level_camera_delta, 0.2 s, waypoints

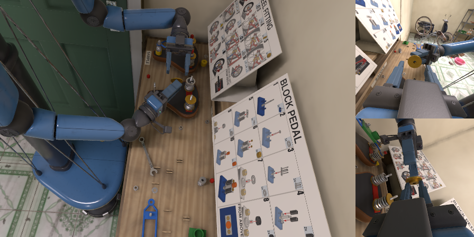R 68 668 541, 67 -20 71, -1 -97 -26, 22. L 70 652 602, -3 26 -97, -100 0 3, 56. Base. Camera 865, 9 85 52, 99 -11 0

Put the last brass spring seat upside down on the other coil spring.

R500500500500500500492 L499501495500500500500 B500500500
